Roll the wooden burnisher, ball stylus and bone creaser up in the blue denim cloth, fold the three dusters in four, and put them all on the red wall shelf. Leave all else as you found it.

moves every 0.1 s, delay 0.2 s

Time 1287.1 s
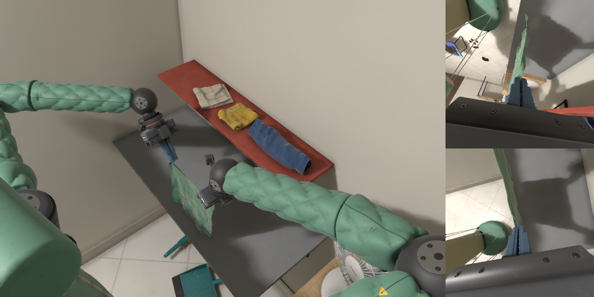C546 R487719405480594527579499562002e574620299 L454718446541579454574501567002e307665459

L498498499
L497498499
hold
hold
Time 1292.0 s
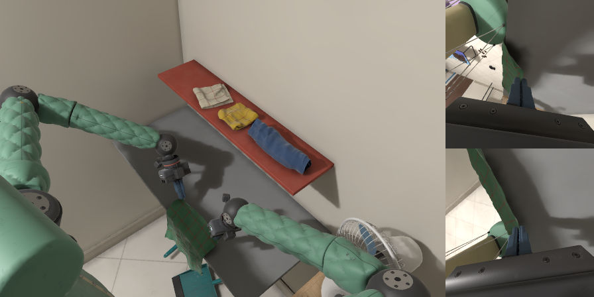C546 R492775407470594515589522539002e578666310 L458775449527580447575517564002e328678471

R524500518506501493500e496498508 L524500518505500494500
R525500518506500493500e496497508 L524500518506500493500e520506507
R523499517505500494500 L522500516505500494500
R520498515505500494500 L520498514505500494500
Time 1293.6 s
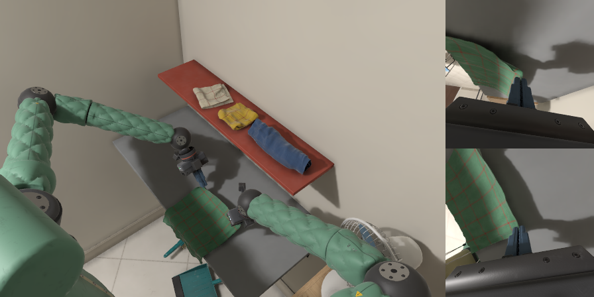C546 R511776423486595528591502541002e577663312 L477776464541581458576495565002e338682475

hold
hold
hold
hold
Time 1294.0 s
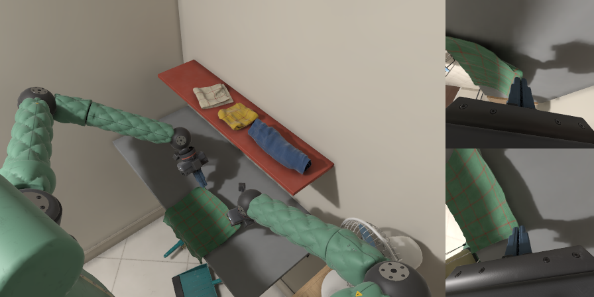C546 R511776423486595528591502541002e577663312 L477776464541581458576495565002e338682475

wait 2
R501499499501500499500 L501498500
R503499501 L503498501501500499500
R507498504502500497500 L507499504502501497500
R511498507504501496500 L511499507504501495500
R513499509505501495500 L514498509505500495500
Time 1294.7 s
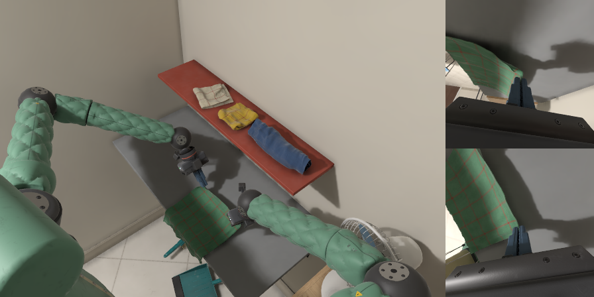C546 R512776423486595529591501541002e577663312 L478776465542581458576495565002e339682475

R514499510505500494500e496501508 L516498510505499494500
R516499511505500493500e496499508 L517498511505500493500
R516498511505501493500 L516498511505500493500
R514499510505501494500 L514498510505500494500
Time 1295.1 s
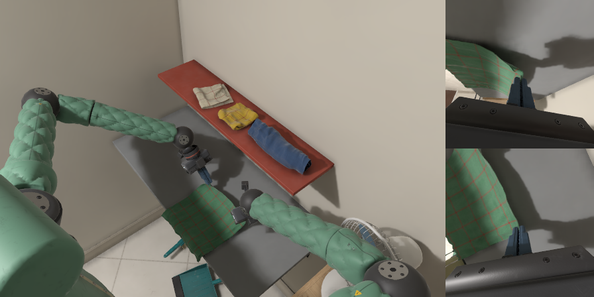C546 R517776427493594534591493540002e576662313 L483776469547580463575486564002e341683476

R512498508504500495500 L512498508504500495500
R508498504503500497500 L509498505503500497500
R505498502502500498500 L506498502502500498500
hold
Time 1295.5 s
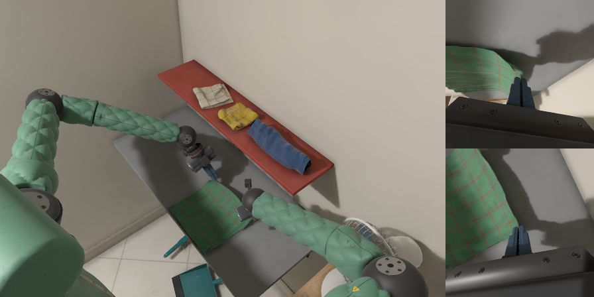C546 R523776432500592540590483539002e576662314 L489776474554578468574475562002e343685477

hold
hold
hold
R498497498 L498497498
R496495496 L496495496
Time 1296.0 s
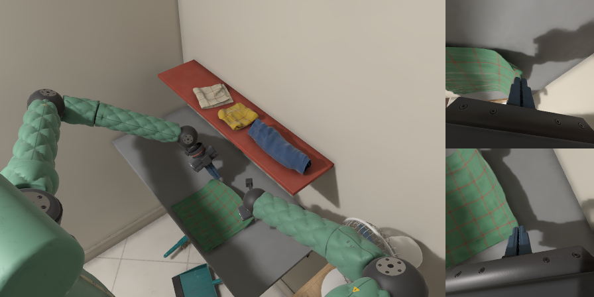C546 R524776433502591542590480539002e576662314 L491776475555577469573473562002e344685477

R492492493500500499500 L493491494501499501500
R488488490 L489488491
R485486488 L486487489502499501500
R483485486 L484487487
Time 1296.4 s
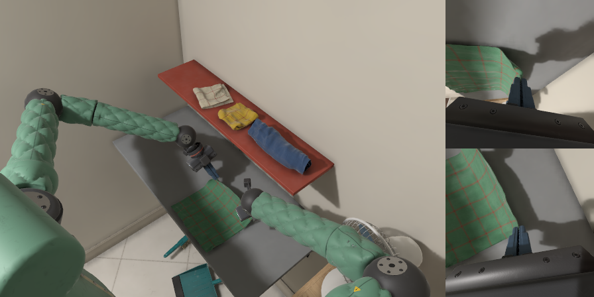C546 R522775432502591541590480539002e576661313 L489774473555578470573473563002e342684476

R482488485 L483488486
R481491485 L482491486500500501500
R480493484 L481493485
R481494484500500499500 L481494485500500500500
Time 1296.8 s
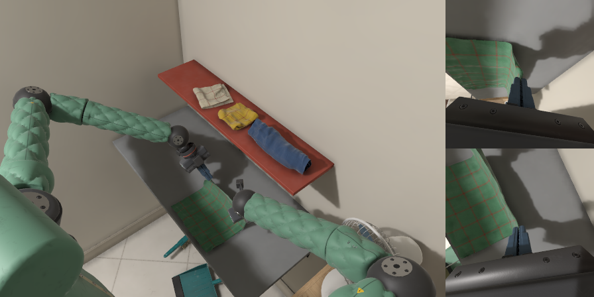C546 R515769426503591542590480539002e576658312 L482770468554579471573472563002e336681474

R481496484501500499500 L481496485501500499500
R481499484501500498500 L482499485502500498500
R481502484502500498500 L482502485502500498500
R481505485502500497500 L482504486502500497500
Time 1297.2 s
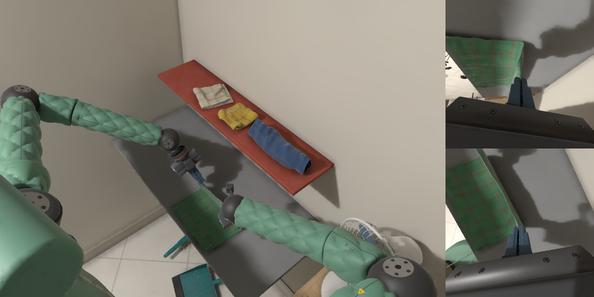C546 R507768420504591542590479538002e577657312 L474769463555579472573472563002e328677471

R482507485503500496500 L482505486502500497500
R481507485503500496500 L482506486503500497500
R482509485503500497500 L483508486503500496500
R483511485503500496500 L484510486503500496500
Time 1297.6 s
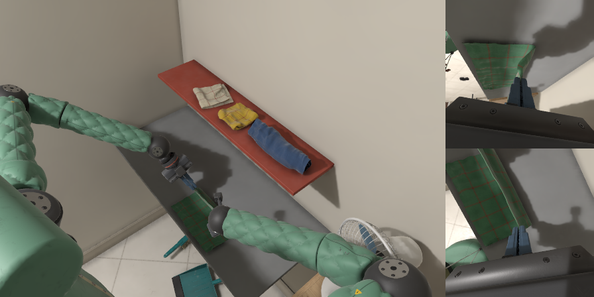C546 R499770414508589545589473538002e576661313 L467771457558577475571467562002e322675468

R484512486503500496500 L485511487503500496500
R484513487503500496500 L486512488504500496500
R487512489503500496500 L487511489503500496500
R489511490503500496500 L488509490503500497500
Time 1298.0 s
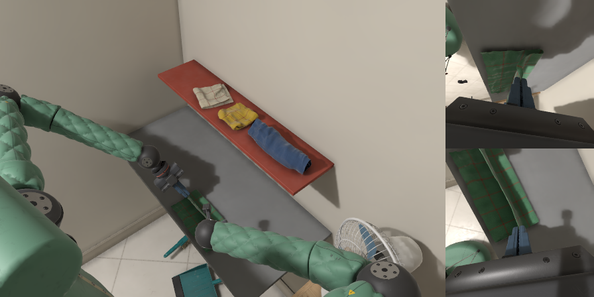C546 R492776408512586549587467536002e575668315 L460776452562575478569460560002e317673465

R492507492 L492506492502500498500
R495503494501500498500 L495503494
hold
R499500498 L500499498501500500500
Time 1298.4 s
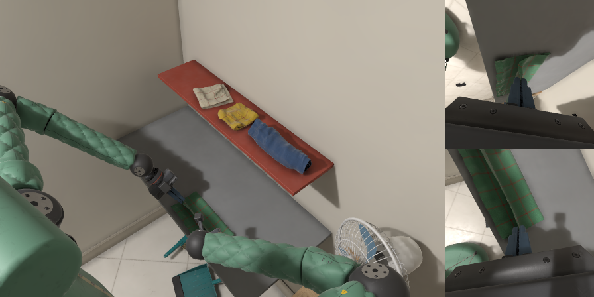C546 R488780405515584552586463535002e574675317 L456780449565573480568455559002e314672464

hold
hold
hold
R499499498 L499499498
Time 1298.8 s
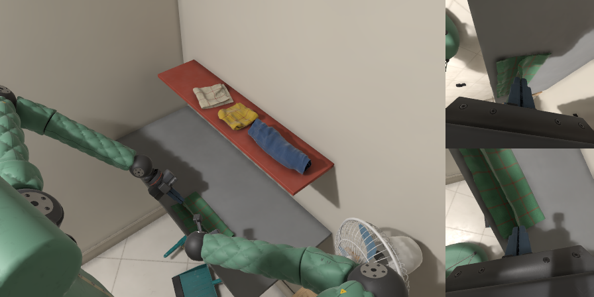C546 R488780405516584552585462535002e574675317 L456780448565573481568455558002e314672464

R498500498501500499500 L498500497501500499500
R497503497502500498500 L496503496502500498500
R495505496503500497500 L495505495503500497500
R494507495503500497500 L494507494503499496500
R494508495503500496500 L493508494503499496500
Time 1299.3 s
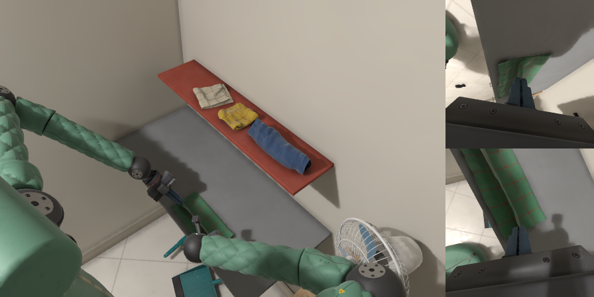C546 R487782404517583553585460535002e573676318 L455781448567572482567453557002e314672464

R495508495503500496500 L493508494503500496500
R495506496503500496500 L495506494503500496500
R496504497502500497500 L496505494503500497500
R498502497 L498502495
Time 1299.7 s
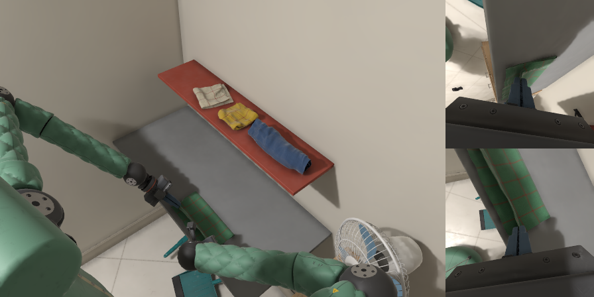C546 R485785403521579557583454533002e571682320 L452785446571569485564447556002e313672463

R499500498501500499500 L499500496
R500499498
hold
hold
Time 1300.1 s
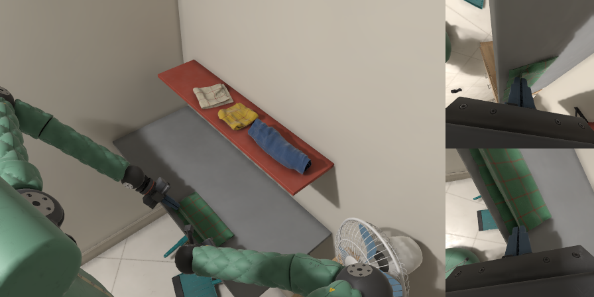C546 R484786402523578558582452532002e570684321 L452786446572568486563445555002e313672463

hold
R500498499500500500513 L500499497500500500513
L501499497
R500498499 L501499498501500500500
hold
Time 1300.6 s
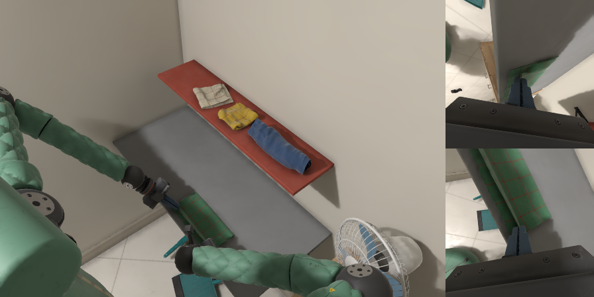C546 R484786402523578558582452532002e570684321 L451786446572568486563445555002e313672463

hold
L500499496
hold
hold
hold
